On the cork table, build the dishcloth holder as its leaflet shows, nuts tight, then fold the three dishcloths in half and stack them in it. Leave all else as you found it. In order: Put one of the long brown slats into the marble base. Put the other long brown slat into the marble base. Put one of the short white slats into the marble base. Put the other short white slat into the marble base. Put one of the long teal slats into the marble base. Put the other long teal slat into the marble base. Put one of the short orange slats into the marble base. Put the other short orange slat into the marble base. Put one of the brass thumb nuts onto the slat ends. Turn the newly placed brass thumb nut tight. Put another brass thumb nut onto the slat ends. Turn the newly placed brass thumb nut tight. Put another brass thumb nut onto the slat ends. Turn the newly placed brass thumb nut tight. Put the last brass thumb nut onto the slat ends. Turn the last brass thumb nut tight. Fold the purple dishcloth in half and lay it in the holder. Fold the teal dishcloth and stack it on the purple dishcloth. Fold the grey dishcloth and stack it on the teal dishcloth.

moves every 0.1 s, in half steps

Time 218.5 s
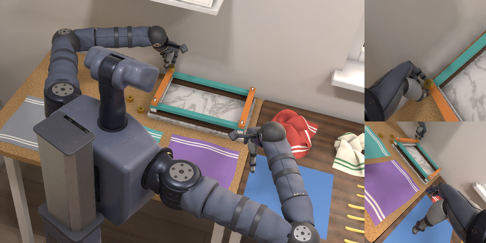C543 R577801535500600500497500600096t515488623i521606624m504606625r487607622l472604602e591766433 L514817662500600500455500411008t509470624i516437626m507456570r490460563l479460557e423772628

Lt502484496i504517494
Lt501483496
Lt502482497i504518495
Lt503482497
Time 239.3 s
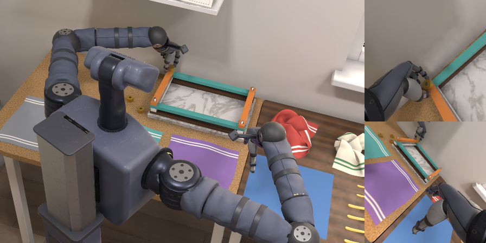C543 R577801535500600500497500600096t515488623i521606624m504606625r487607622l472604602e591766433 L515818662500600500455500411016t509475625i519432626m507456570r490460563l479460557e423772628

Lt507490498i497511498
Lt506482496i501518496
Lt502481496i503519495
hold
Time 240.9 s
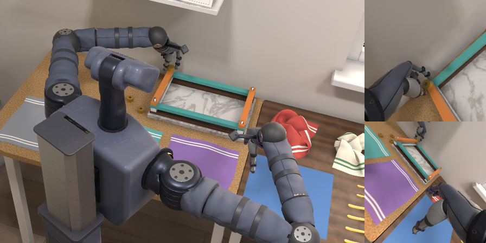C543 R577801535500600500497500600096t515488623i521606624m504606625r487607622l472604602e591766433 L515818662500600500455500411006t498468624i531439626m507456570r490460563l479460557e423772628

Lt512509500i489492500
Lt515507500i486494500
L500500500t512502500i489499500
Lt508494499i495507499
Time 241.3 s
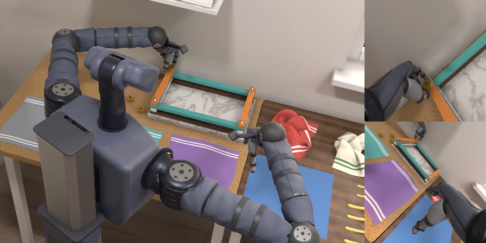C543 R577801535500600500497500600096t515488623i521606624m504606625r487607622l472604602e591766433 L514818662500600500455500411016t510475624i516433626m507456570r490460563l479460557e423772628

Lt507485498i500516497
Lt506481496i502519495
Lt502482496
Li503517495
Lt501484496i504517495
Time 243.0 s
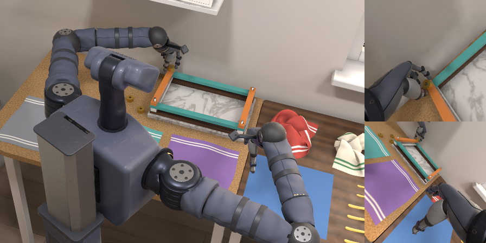C543 R577801535500600500497500600096t515488623i521606624m504606625r487607622l472604602e591766433 L515818662500600500455500411010t502471624i528436626m507456570r490460563l479460557e423772628

Lt513504500i487497500
Lt508497499i492504499
Lt507488499i498513498
Lt507482497i502518496
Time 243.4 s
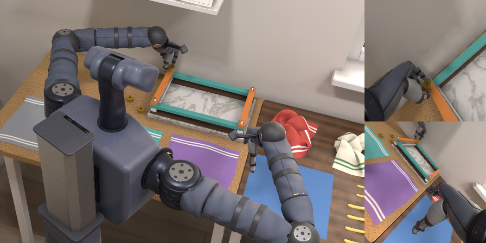C543 R577801535500600500497500600096t515488623i521606624m504606625r487607622l472604602e591766433 L514818662500600500455500411014t510474624i515434626m507456570r490460563l479460557e423772628

Lt503482496i503519495
Lt502484496
Li504517495
Lt501483496i504518494
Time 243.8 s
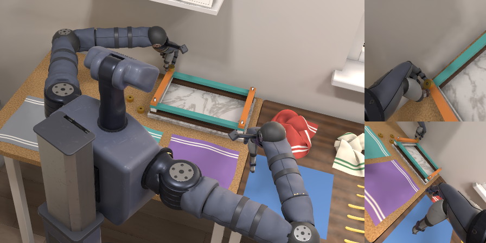C543 R577801535500600500497500600096t515488623i521606624m504606625r487607622l472604602e591766433 L514818662500600500455500411010t509471624i517436626m507456570r490460563l479460557e423772628

Lt501482496i504518494
Lt501481496i503519494
Li503519494
Lt503484498i501519495
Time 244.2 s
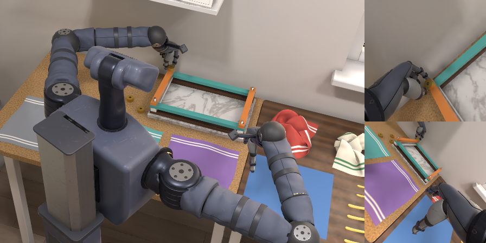C543 R577801535500600500497500600096t515488623i521606624m504606625r487607622l472604602e591766433 L514818663500600501455501410001t505463623i524439626m507456570r490460563l479460557e422772628

Li499519494
Lt496502501i504503499
Lt494505501i505501499
Lt494506500i505500499
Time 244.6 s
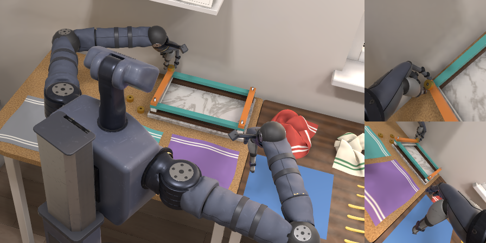C543 R577801535500600500497500600096t515488623i521606624m504606625r487607622l472604602e591766433 L515817662500600500455501411003t499466625i530439626m507456570r490460563l479460557e423772628

Lt499507501i500498500
Lt506508500i494494500
Lt513509500i488492500
Lt515507500i486494500
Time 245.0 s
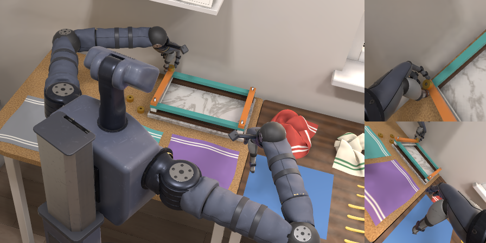C543 R577801535500600500497500600096t515488623i521606624m504606625r487607622l472604602e591766433 L515818662500600500455500411015t507474625i523433626m507456570r490460563l479460557e423772628

Lt511501499i490500500
Lt507492498i496509498
Lt507484497i501517496
Lt506480496i502519495
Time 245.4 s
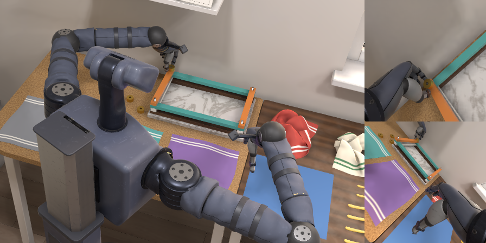C543 R577801535500600500497500600096t515488623i521606624m504606625r487607622l472604602e591766433 L514818662500600500455500411010t510471624i516436626m507456570r490460563l479460557e423772628

R501500498 Lt502483496i503518495
hold
Lt501484496i504517495
Lt501483496i504518494
Lt500482496i504519494
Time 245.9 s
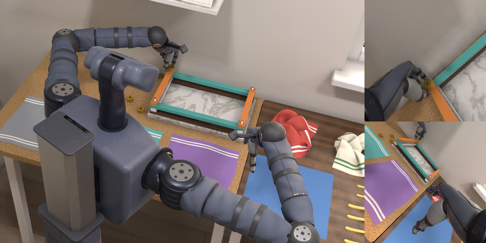C543 R577801535500600500497500600096t515488623i521606624m504606625r487607622l472604602e591766433 L514818662500600500455500411009t509470624i518436626m507456570r490460563l479460557e423772628

Lt501481497i504519495
Lt501481497i502520494
Lt504484498
Li497519494
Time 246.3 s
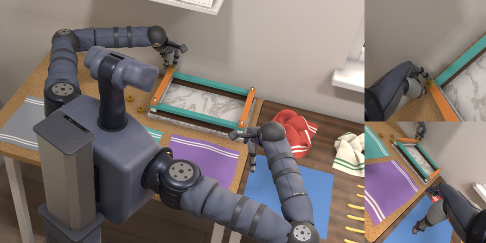C543 R577801535500600500497500600096t515488623i521606624m504606625r487607622l472604602e591766433 L514818663500600501456501410000t505462624i526439626m507456570r490460563l479460557e422772628

Lt495504501i504502500
Lt493507500i505500499
Lt495507500i503498499
Lt502509500i497496499
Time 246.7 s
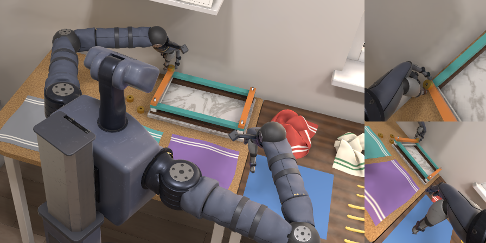C543 R577801535500600500497500600096t515488623i521606624m504606625r487607622l472604602e591766433 L515818662500600500455500411004t499467624i531440626m507456570r490460563l479460557e423772628

Lt510509500i490493500
Lt515508500i486493500
Lt513503500i488497500
R500500500 L499500502t508495499i494505499
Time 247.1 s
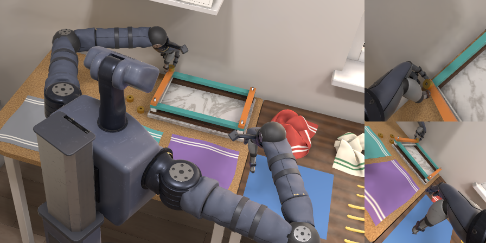C543 R577801535500600500497500600096t515488623i521606624m504606625r487607622l472604602e591766433 L514818662500600500455500411016t509475624i518432626m507456570r490460563l479460557e423772628

L501500498t507486498i499514498
Lt506481496i502519496
Lt502482496i503518495
Li503517495
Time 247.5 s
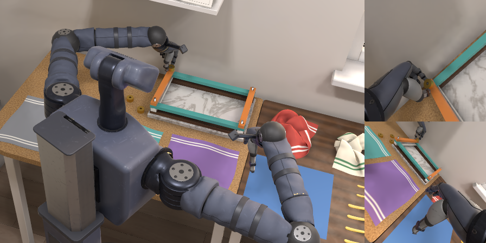C543 R577801535500600500497500600096t515488623i521606624m504606625r487607622l472604602e591766433 L514818662500600500455500411009t510470624i516436626m507456570r490460563l479460557e422772628

Lt501484496i503517494
Lt501483496i504518494
hold
Lt501482496i504519494
Lt501481497
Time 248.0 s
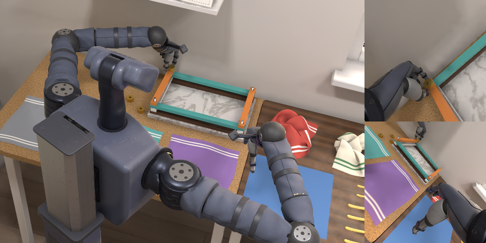C543 R577801535500600500497500600096t515488623i521606624m504606625r487607622l472604602e591766433 L514818662500600501455501411006t507468624i521437626m507456570r490460563l479460557e422772628

Lt502483497i500519494
Lt504486498i499519494
Lt496504501i505503500
Lt494507501i506500500
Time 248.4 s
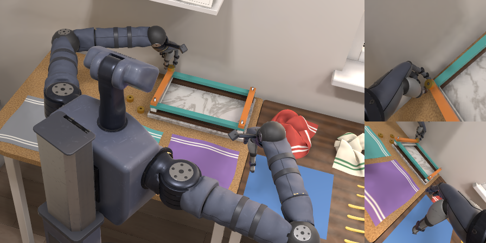C543 R577801535500600500497500600096t515488623i521606624m504606625r487607622l472604602e591766433 L514817663500600501456501410000t504462624i528439627m507456570r490460563l479460557e422772628

hold
Lt500507500i499497499
Lt507508500i492494499
L500500500t513508500i487493500
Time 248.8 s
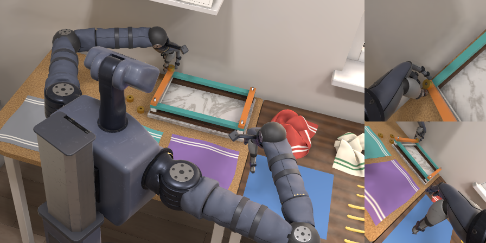C543 R577801535500600500497500600096t515488623i521606624m504606625r487607622l472604602e591766433 L515818662500600500455500411010t502471625i528436626m507456570r490460563l479460557e423772628

Lt513506500i487495500
Lt509499500i492502500
Lt507490498i497511498
Lt506482497i501518496
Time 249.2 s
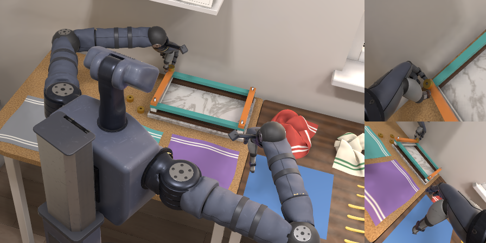C543 R577801535500600500497500600096t515488623i521606624m504606625r487607622l472604602e591766433 L514818662500600500455500411015t510475624i515434626m507456570r490460563l479460557e423772628

Lt503481496i503519495
hold
Lt502485496
hold
Lt502485496
Lt502484496i503518494
hold
Li503518494
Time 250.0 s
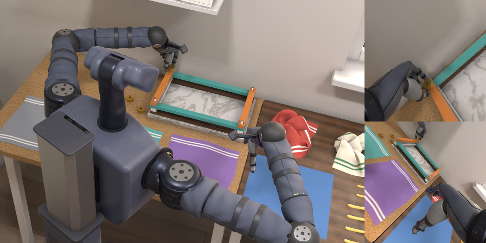C543 R577801535500600500497500600096t515488623i521606624m504606625r487607622l472604602e591766433 L514818662500600500455500411009t509470624i518436626m507456570r490460563l479460557e423772628

Lt502484496
Lt500501501i503501500
Lt499503501i503499500
Lt499505500i503497499
Lt500504500i501497500
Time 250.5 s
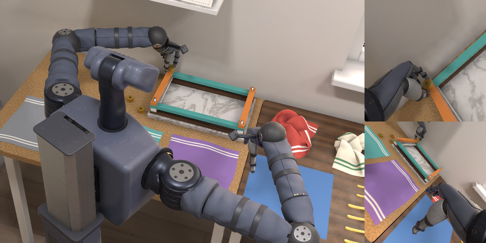C543 R577801535500600500497500600096t515488623i521606624m504606625r487607622l472604602e591766433 L515818662500600500455500411012t508472625i521434626m507456570r490460563l479460557e423772628

Lt503504500i498497500
Lt506503500i495498500
Lt507502500i494499500
Lt507499500i496502500
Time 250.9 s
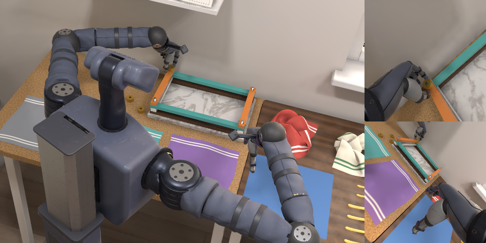C543 R577801535500600500497500600096t515488623i521606624m504606625r487607622l472604602e591766433 L514818662500600500455500411017t509475624i517431626m507456570r490460563l479460557e423772628

Lt506493500i498509499
Lt506485498i501516497
Lt506481496i502519495
Lt503483496i503519495
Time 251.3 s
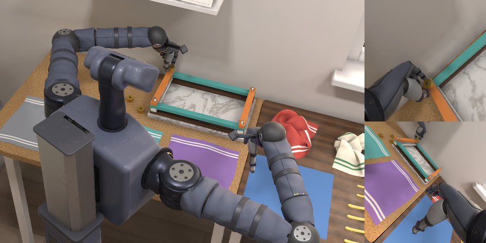C543 R577801535500600500497500600096t515488623i521606624m504606625r487607622l472604602e591766433 L514818662500600500455500411010t510471624i515436626m507456570r490460563l479460557e423772628

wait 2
Lt502485496
hold
Li504517494
Lt503484496
Li503518494
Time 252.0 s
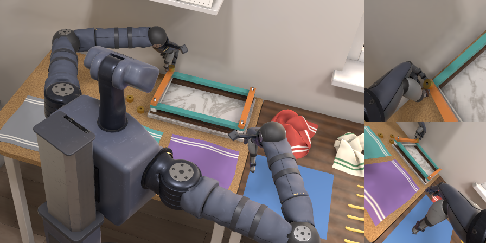C543 R577801535500600500497500600096t515488623i521606624m504606625r487607622l472604602e591766433 L514818662500600500455500411009t509471624i518436626m507456570r490460563l479460557e423772628

hold
Lt502503501i501499500
Lt501506501i502496500
L502500497
Lt503504500i500497499
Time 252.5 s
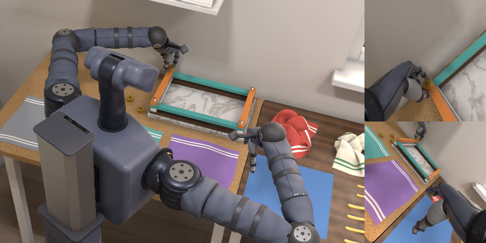C543 R577801535500600500497500600096t515488623i521606624m504606625r487607622l472604602e591766433 L515818662500600500455500411015t508474625i520433626m507456570r490460563l479460557e423772628

Lt505503500i497498500
Lt506502500i496499500
Lt507501500i497501500
Lt506496500i498506499
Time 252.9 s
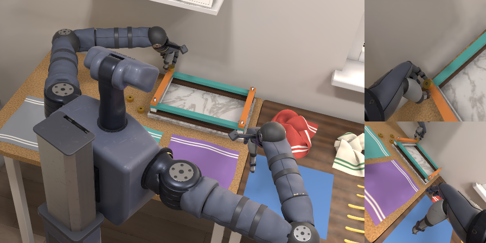C543 R577801535500600500497500600096t515488623i521606624m504606625r487607622l472604602e591766433 L514818662500600500455500411016t510475624i516432626m507456570r490460563l479460557e423772628

Lt506488499i500513498
Lt506482497i502518496
Lt503482496i503519495
hold
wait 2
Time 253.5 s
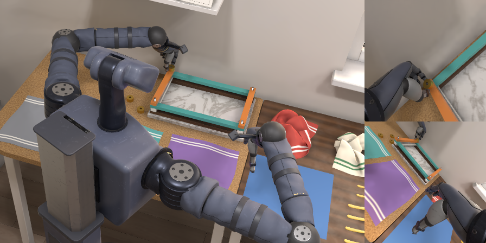C543 R577801535500600500497500600096t515488623i521606624m504606625r487607622l472604602e591766433 L514818662500600500455500411009t509470624i515436626m507456570r490460563l479460557e423772628

hold
Lt503485497
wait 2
Lt503485496i504517495
Lt504502500i501500500
Lt504505500i501497500
Lt504506500i501496499
Li500497500
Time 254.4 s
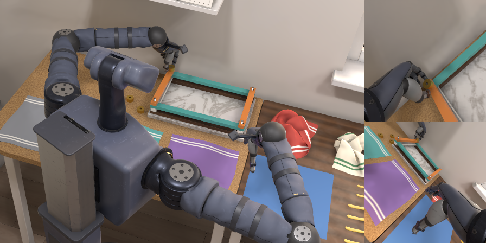C543 R577801535500600500497500600096t515488623i521606624m504606625r487607622l472604602e591766433 L514818662500600500455500411015t509474624i517433626m507456570r490460563l479460557e423772628

L502498497t505504501
Li498499500
Lt506502501
Lt506498500i499503499
Lt506491499i501510499
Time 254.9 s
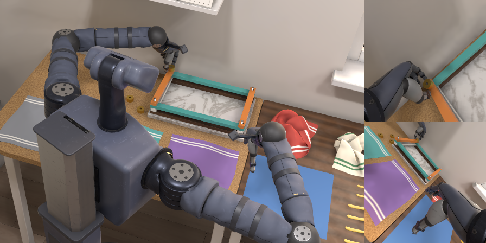C543 R577801535500600500497500600096t515488623i521606624m504606625r487607622l472604602e591766433 L514818662500600500454500411017t510476624i515432626m507456570r490460563l479460557e423772628

Lt506483497i502517497
Lt506480496i502519496
Lt503483496i503518495
hold
Li503517495
hold
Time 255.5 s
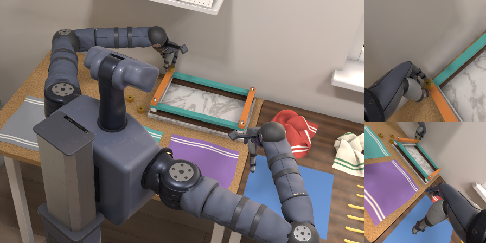C543 R577801535500600500497500600096t515488623i521606624m504606625r487607622l472604602e591766433 L514818662500600500455500411010t509470624i516436626m507456570r490460563l479460557e423772628

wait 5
Lt506490498i501511497
Lt506500500i501501499
Lt505506501i501496500
hold
Li500497500
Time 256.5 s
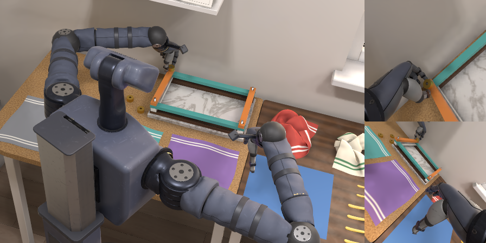C543 R577801535500600500497500600096t515488623i521606624m504606625r487607622l472604602e591766433 L514818662500600500455500411015t509474624i516432626m507456570r490460563l479460557e423772628

Lt505503501i499499500
hold
Lt501500500i501500500
Lt504500500i500499499m499501502r500500501l500500501
Lt505501500i499499499m499501504r500500502l500501503
Lt507501500
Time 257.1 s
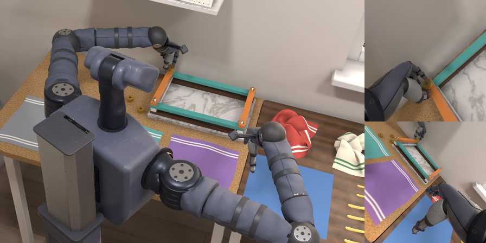C543 R577801535500600500497500600096t515488623i521606624m504606625r487607622l472604602e591766433 L514818662500600500454500411017t509476624i515431625m506457573r490460564l479460558e423772628

L501498498500498500500t508502500i499498500r500500502
L503498500500496500500t509502500
L504498498500492500500t509502500
L505496497500486500500t510502501
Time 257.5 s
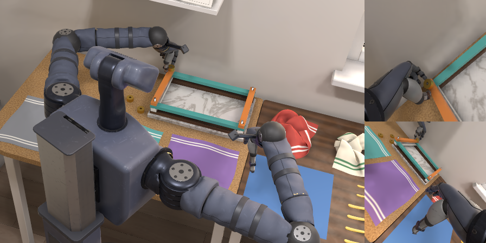C543 R577801535500600500497500600096t515488623i521606624m504606625r487607622l472604602e591766433 L514818662499600500458500409018t511477623i515429625m506457574r490460566l479461560e423772628

L507496495498484499500
L508494493500484497500t511502501
L508494493501484498500t513502501
L509494492500488500500t514502501
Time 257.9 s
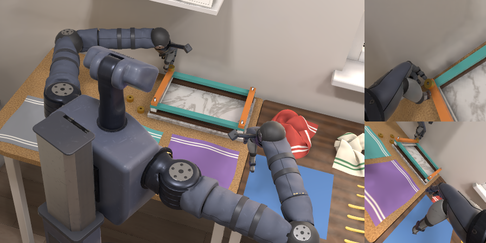C543 R577801535500600500496500600096t515488623i521606624m504606625r487607622l472604602e591766433 L513818662499600501469500405018t510476624i515429625m506457574r490460566l479461560e425772628

L511494493498492499500t515503501
Lt516503501
L512494492t517503500
Lt518503500
Lt519503500
Lt509496501i500505500
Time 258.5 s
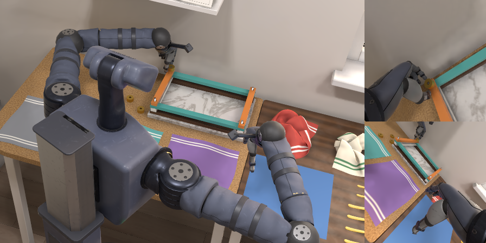C543 R576801535500600500496500600096t515488623i521606624m504606625r487607622l472604602e591766433 L513818662499600500471500404018t510476624i515429625m506457574r490460566l479461560e426772628

Lt506496501
Lt505495501i500505500
Lt506494500i500505500
Lt508493500i500505500
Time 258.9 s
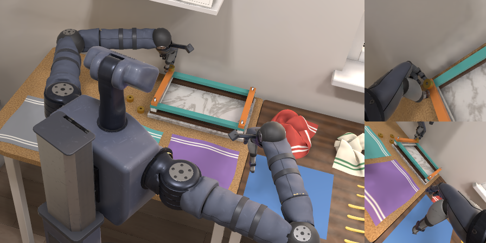C543 R577801535500600500497500600096t515488623i521606624m504606625r487607622l472604602e591766433 L514818662499600500471500404013t506474624i515434626m506457574r490460566l479461560e427772628

Lt509492500i500501500
hold
Lt508491500
Lt508490500
hold
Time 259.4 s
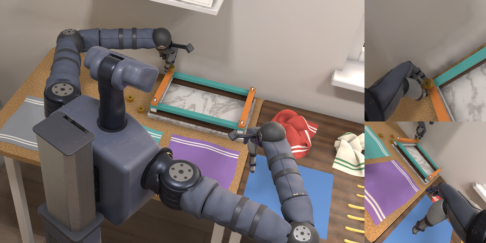C543 R577801535500600500497500600096t515488623i521606624m504606625r487607622l472604602e591766433 L514817661499600500471500404010t506470625i515433626m506457574r490460566l479461560e427772628

Lt509490499
Lt509489499
hold
Lt509489498i501509498
Lt510476492i504523493m500500497r500500498l500500498
Lt512464484i506534485r500500497
Lt512461481i507537482m500500497l501500497
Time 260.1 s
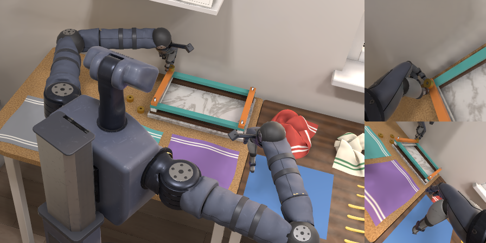C543 R577801535500600500497500600096t515488623i521606624m504606625r487607622l472604602e591766433 L514817662499600500472500404004t507465625i516436626m506456572r490460564l479461558e427772628

Lt512461481m500500497r500500497
Lm500500497r500500497l501499497
Lt514473486i506531484m500500497
Lt509487493m500500497r500500497l500500498
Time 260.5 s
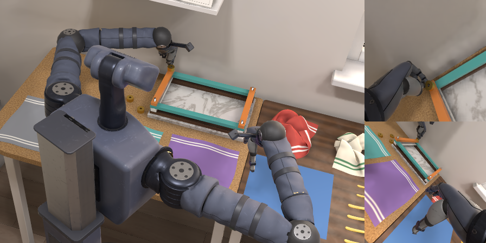C543 R577801536500600500497500600096t515488623i521606624m504606625r487607622l472604602e591766433 L514818664499600500472500404000t509443616i516444624m506455569r490460561l479460555e427772628

L508494483498504499500m500500497l500500498
L508494483498508499500m500500497r500499497l500500498
L508494483500510500500t509486492m500500497l500499498
L509494482500510500500l500499498
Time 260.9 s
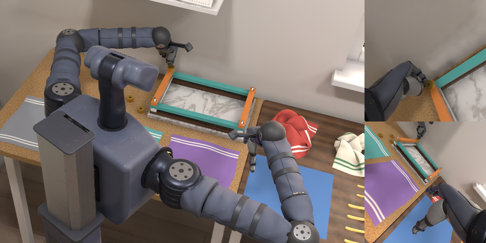C543 R577801535500600500497500600096t515488623i521606624m504606625r487607622l472604602e591766433 L514818664499600500469500405000t509443616i517444624m506453567r491459558l479460552e426772628

L509494482500510497500r499499499e497494500
L509494482500510497500m500501498r499499499l500499499e497494500
L509494482498510499500e497494500
L509494482498510499500r500499499e500500500
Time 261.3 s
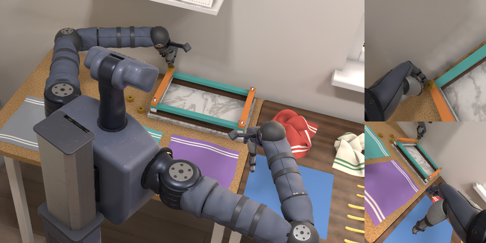C543 R577801535500600500497500600096t515488623i521606624m504606625r487607622l472604602e591767433 L514818664500600500464500407000t509443616i517443624m506452567r490458557l478458551e425771628

L509494482500510500500r500499499e500500500
L509494482500510500500
L509494482498510499500
L509494482498510499500
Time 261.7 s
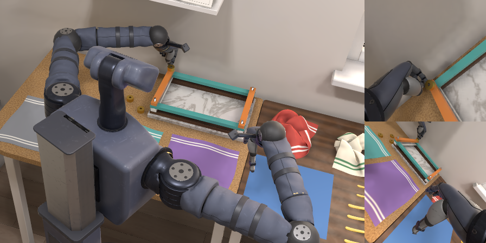C543 R577801535500600500497500600096t515488623i521606624m504606625r487607622l472604602e591767433 L514818664499600500459500409000t509443616i517443624m506452567r490458556l478458551e424772628

L509494482500510497500r500499500
L509494482500510497500
L509494482498510499500
L509494482500510500500
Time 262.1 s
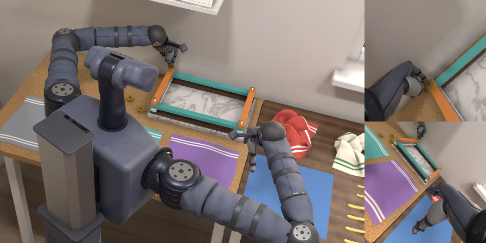C543 R577801535500600500497500600096t515488623i521606624m504606625r487607622l472604602e591767433 L514818664499600500455500411000t509443616i517443624m506452567r490457556l478458551e423772628

L511494480500510500500
L511494480498510499500
L511494480498510499500i506528485
L511494480498510499500
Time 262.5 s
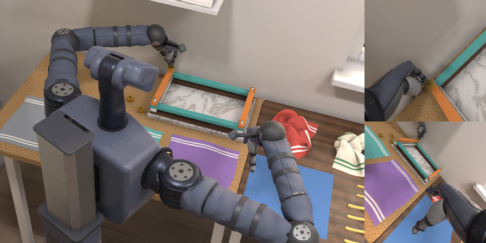C543 R577801536500600500497500600096t515488623i521606624m504606625r487607622l472604602e591767433 L514818664499600500450500413000t508443616i516443624m506452566r490457556l478458551e422772628

L511494480498512499500i506528485
L509494482500512497500
L509494482500510497500
L511494480498510499500
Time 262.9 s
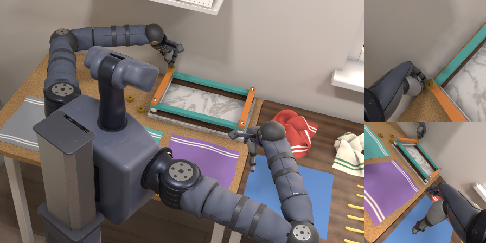C543 R577801535500600500497500600096t515488623i521606624m504606625r487607622l472604602e591767433 L514818664500600500446500416000t508443616i516443624m506452566r490457556l478458551e421772627

hold
L511494480500506500500
hold
hold
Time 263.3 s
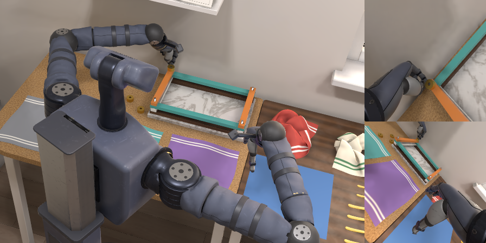C543 R577801535500600500497500600096t515488623i521606624m504606625r487607622l472604602e591767433 L514818664499600500444500417000t508443616i516443624m506452566r490457556l478458551e421772627

L501496496500500500500
hold
Li506526486
Lt509486491
